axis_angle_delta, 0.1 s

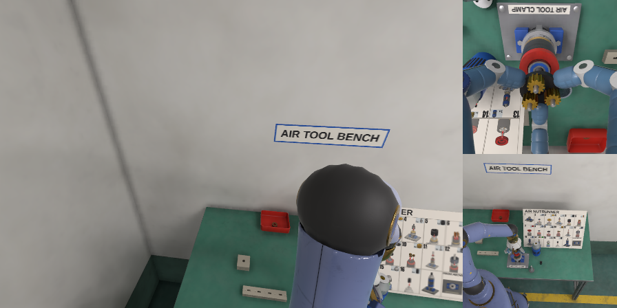R 228 -274 163, 0 0 -100, 80 59 0, 31, tips 0 -24 132, 20 11 132, -20 12 132. Base. Camera 26 125 789, 83 -25 -50, -28 -96 0

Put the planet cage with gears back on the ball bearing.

position: -0.1 -0.1 -0.5; rotation: -0.85 -0.36 -0.39 0.1; gripper: 1.6; thumb: 0.0 0.8 -0.4; index: -1.0 -0.6 -0.7; middle: 1.0 -0.6 -0.6
base: 0.0 0.0 0.0
